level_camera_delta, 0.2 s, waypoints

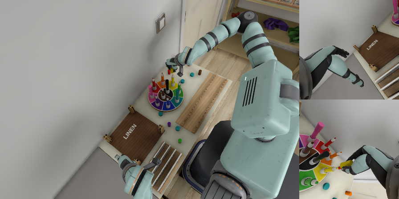R 40 755 596, 8 99 11, -80 0 60, 6, tips 12 26 105, 13 52 106, 6 38 54. L -160 678 76, 0 100 0, 80 0 -60, 81, tips 13 10 103, 18 -89 104, 3 -90 105. Base. Camera 1684, -11 87 47, 99 12 0

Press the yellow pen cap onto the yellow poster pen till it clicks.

R505515504500500499494t500508498i501492498m500499500 L500500500 B500500500
